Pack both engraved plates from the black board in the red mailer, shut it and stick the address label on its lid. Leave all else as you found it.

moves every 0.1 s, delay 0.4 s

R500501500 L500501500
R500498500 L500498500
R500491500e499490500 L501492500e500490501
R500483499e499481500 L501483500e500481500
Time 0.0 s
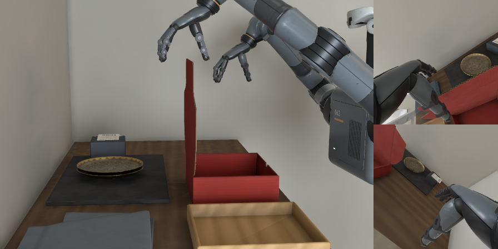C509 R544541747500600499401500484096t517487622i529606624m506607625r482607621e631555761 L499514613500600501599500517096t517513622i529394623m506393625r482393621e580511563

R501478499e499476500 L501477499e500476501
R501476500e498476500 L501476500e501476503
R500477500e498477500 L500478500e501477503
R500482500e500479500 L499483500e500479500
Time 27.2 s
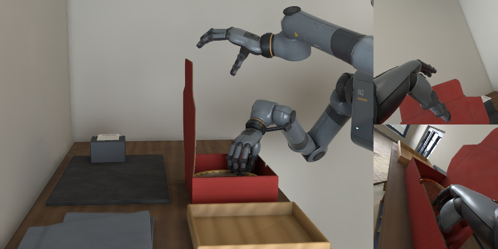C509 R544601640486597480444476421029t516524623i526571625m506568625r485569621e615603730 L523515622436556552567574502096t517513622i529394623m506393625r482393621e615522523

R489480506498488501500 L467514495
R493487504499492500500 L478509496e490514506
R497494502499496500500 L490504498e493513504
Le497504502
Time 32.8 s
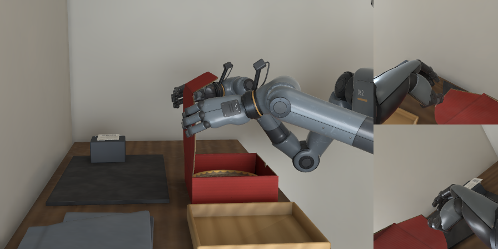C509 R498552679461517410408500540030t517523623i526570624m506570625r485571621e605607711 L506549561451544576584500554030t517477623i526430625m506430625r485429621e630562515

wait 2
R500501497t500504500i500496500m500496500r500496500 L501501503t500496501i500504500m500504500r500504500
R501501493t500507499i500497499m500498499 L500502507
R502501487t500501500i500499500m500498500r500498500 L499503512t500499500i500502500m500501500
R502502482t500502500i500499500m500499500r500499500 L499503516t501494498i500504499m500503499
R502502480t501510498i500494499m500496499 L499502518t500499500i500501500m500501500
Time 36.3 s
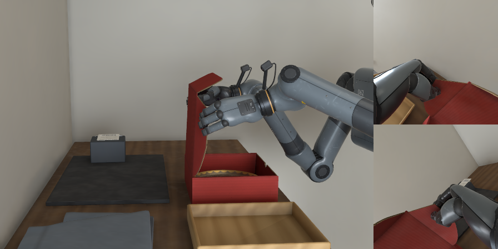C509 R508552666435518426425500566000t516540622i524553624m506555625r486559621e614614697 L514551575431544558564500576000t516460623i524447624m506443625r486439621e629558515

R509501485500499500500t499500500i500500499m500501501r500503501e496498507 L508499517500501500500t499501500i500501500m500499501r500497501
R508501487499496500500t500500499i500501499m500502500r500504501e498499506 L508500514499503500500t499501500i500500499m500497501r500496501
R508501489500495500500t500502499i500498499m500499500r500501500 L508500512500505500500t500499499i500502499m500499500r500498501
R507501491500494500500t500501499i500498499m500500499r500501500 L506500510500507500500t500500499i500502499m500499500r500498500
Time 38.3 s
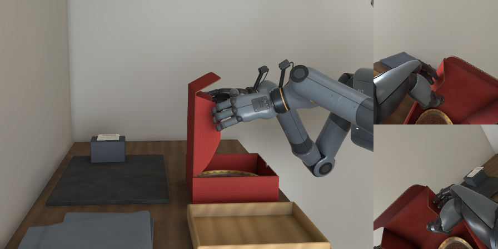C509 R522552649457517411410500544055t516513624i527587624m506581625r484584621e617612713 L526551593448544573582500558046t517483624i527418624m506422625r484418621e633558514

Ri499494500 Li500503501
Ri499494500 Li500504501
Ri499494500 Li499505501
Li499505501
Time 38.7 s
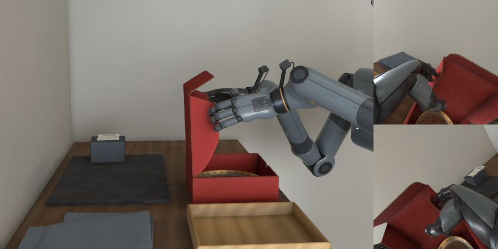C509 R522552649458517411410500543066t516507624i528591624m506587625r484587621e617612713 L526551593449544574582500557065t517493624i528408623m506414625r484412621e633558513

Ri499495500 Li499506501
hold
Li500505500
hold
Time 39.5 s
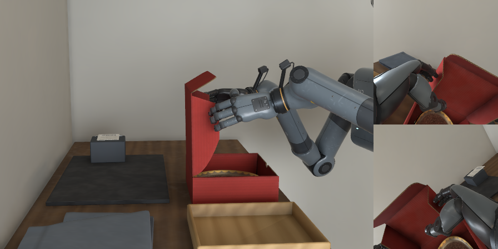C509 R522553650457517411410500543063t516507623i527585624m506587625r484587621e617612713 L526551593449544574582500557063t517493624i527413625m506414625r484414621e633558513

R493502523501486500500t501503500m500497500r500498500 L503500495500503500500
R492502526500484500500t501504500i500499500m500499499 L503500493500503500500
R491502527500483499500t500508500i500496500m500498499r500498500 L503500493500503500500i500502499
R489502525501482499500m500498500r500496500 L502499494500503500500
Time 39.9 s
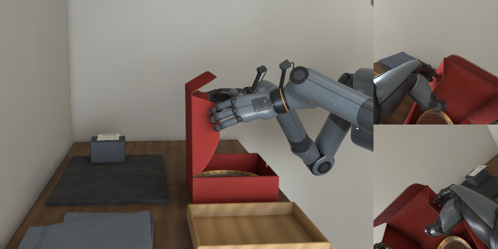C509 R521552652463517409407500538061t516507623i527583624m506587625r484586621e617610719 L526551592449544574583500556063t517493624i527414625m506414625r484414621e634558513

R487502522501482500500t499500500i500500501r500498500 L501499495500503500500
R484502518501483500500t500497500i500502500r500499500 L500501497500503500500
R481503514502482500500t500498500i500501500m500498500r500499500 L500501498i500500501
R480503510502482500500 L500501498500502500500
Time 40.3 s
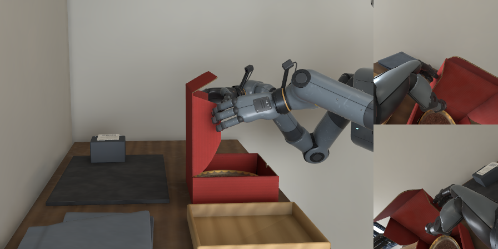C509 R519553662482518403402500518055t517511624i527582624m506584624r484584621e617603731 L528551589452544576585500553062t517493624i527416625m506414625r484414621e637557512

R479502505502483500500m500499500 L500501499500502500500i500500501
R477501497501483500500 L500502500500502500500i500499500
R478501489501484500500 L500502500500502500500
R483501481501488500500 L500502500500502500500
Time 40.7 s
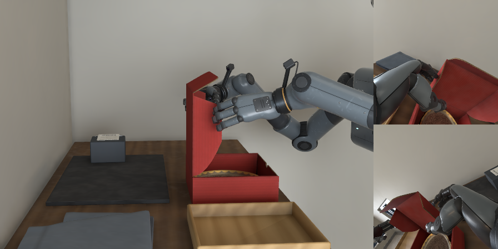C509 R513554670509519402400500491053t517512624i527581625m506582625r484582621e608594737 L528550588455544578586500550062t517493624i527416624m506414625r484414621e639556511

R490501474500491500500 L500501501500502500500
R499501470500494500500 L501501503
R505502469 L501501505500502500500
R510502471500499501500 L500501507
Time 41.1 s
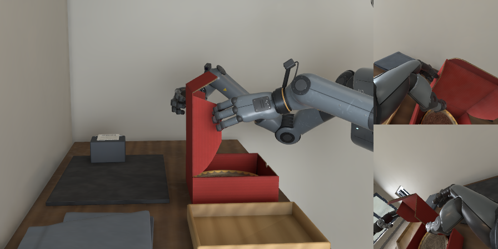C509 R504554669534520408406500466052t517512624i527581625m506581624r484581621e592586731 L528550587457544579588500548063t517493624i527414625m506414625r484414621e640556511

R511502476 L500501508500502500500
R509502482500500501500 L500501507
R507501489 L500500504
R505501494 L500500503
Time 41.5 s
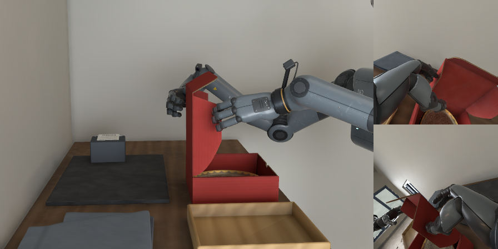C509 R503554656543521412410500456052t517512624i527581625m506581624r484581621e585584724 L528551588459544580589500546063t517493624i527413625m506414625r484414621e639556511

hold
Ri500499500 L500501501
Ri500498500
R502501499500500501500
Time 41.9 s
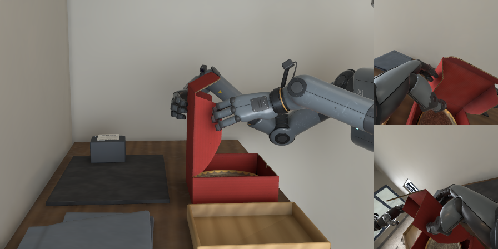C509 R507555649543521412410499456053t516512623i527582625m506581625r484581621e586586723 L528550591460544581590500544062t517493624i527415625m506414625r484414621e637557512

R505502499500500503500t501500500 L504503500500502500500i500499500
R510504499499500505500 L508505499499505499500
R519507498499500509500t501501500 L515510497498508499500
R525511498499500514500i500498500 L521514496497511499500
R529514499499500516500 L526517496496514499500i500499500
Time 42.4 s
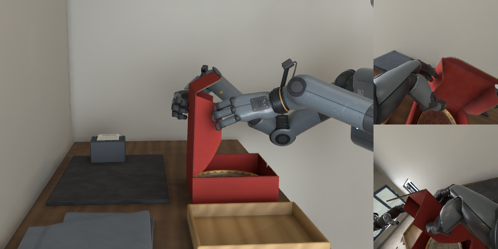C509 R507555648543521412410499456053t516512623i527582625m506581625r484581621e586586723 L528550591460544581590500544062t517493624i527415625m506414625r484414621e637557512

R530516501499500517500 L527519496496515499500i500499500
R529519501498500518500 L527523497494515499500i500499500
R527521501498499518500 L525525497493516499500
R523521502499498516500i500498500 L522523497491516499500
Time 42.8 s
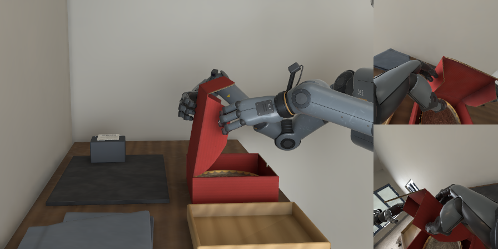C509 R514557648539526412411486456053t517512623i527581625m506581625r484581621e592592724 L534554590469547583594500535063t517493624i527414625m506414625r484414621e643557511

R520521502500498515500t501502501i500498500m500498500 L517519495490514499500t500503500i500496500m500497500r500497500
R517520503502495514500 L508506492488512500500t500508500i501490500m500491500r499491500
R514520503504492512500 L500491489488511502500t500510500i501488500m500490500r499490500
R510517503506491508500m500497500r500497500 L493479491488508503500i501488499
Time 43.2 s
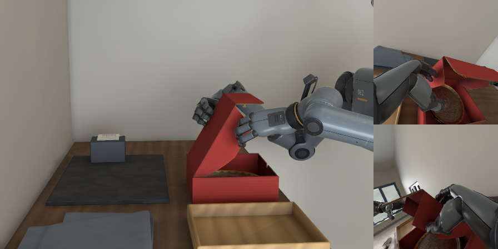C509 R525564649531534411418462457053t517512623i527581625m506582625r484582621e605601725 L546563588488554583599501514063t517493624i527413625m506414625r484414621e652563511

R508514503507491506500i500497500m500498500r500499500 L490474499489505502500i501491499
R505510503505493504500t501507499i500497500 L491479515490503501500i500499500
R502506502 L493488531492502501500i500504501
R501504501501499500500i500497499m500496499 L496496544493501500500i499505501
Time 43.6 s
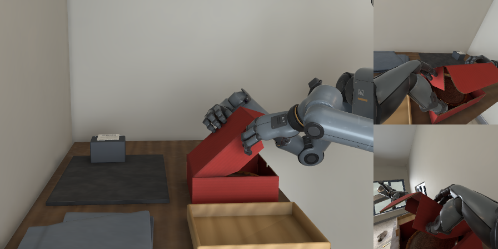C509 R532572650528542414431446451054t516511624i527581625m506583625r484583621e612605724 L551566584502567574600502496078t517500624i528406625m506406625r483406621e651563511

Rt500505499i500496499m500495499r500499500 L497501549494500499500i500503500
Ri500497500 L498504547495500499500
R499501500t500503500i500499501 L499506543497499498500
R498499502501500499500t500501500i500500501 L500508536499499497500
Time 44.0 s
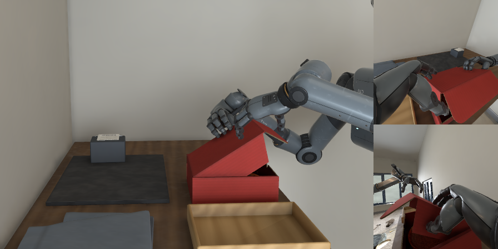C509 R535576651533550420440445442051t517513624i526579625m506583625r484584621e610604725 L547558590504577563599503489085t517504624i528400625m506403625r483403621e639556511

R496497505m500498500r500499500 L500509530500500497500
R491492509501499500500t500501500i500500499m500501500r500501500 L500508521500500498500
R485488511502498502500t500501500m500502500 L501506513500500499500
R477487508505497505500t500499500i500501500m500503500r500502500 L501503506
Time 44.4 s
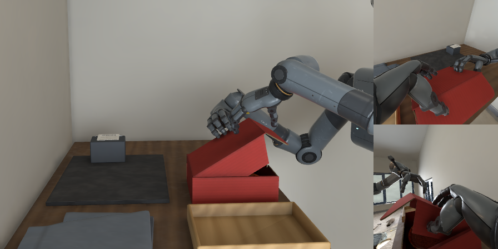C509 R535576651533550420440446441048t516515623i526577625m506582625r484584621e610604725 L546559610506582557599500489084t517504624i528403625m506403625r483403621e623553517

R472489503507496509500t500496500i501507500m500504500r500503500
R468492497508495513500m500502500r500502500 Lr500502500
R467496494508495514500t500497500m500499500r500499500
R468497493508495514500i500501500m500499500r500497500 Lr500503501
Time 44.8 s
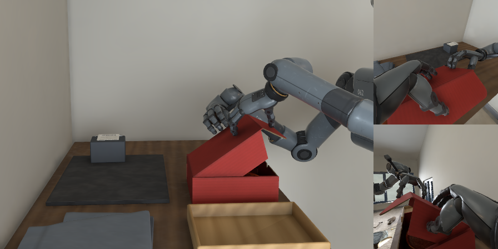C509 R531572655534552422441446439048t516515623i526577624m506582625r484584621e605601725 L547562620509582557599496489084t517504624i528403625m506403625r483402621e615553521

R471497493507495514500
R479497495506497511500
R487499497504498507500 Lr500503500
R494500499 Lr500503500
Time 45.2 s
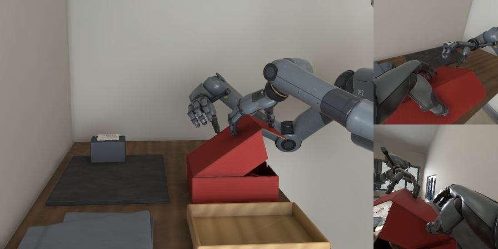C509 R518569654530565431455445429056t516511623i527583624m506584625r484586621e590591722 L547562620509582557599497489084t517504624i528403625m506403625r483402621e615553521

R498500499
Lr500504500
hold
Rt501503500i500497500m500497500r500497500 Lr500504501
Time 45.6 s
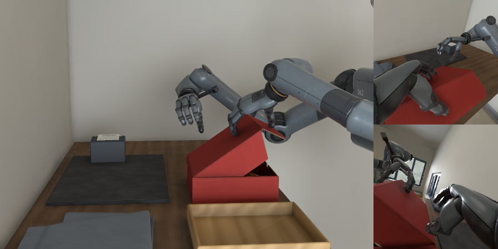C509 R508569652523575438468446422056t516511623i527583624m506584625r484584621e581583718 L547562620509582557599497489084t517504624i528403625m506403625r483402621e615554521

R498504496501500502500t501509500i499491500m500492500r501492500
R496507489502499504500t500512500i499488500m500488500r501488500
R492511480504497507500t500511500i499488500m500488500r501488500
R489515474506497509500t500510500i499490500m500489500r501489500
R487518470506497511500t500502500i500495500m500495500r501494500
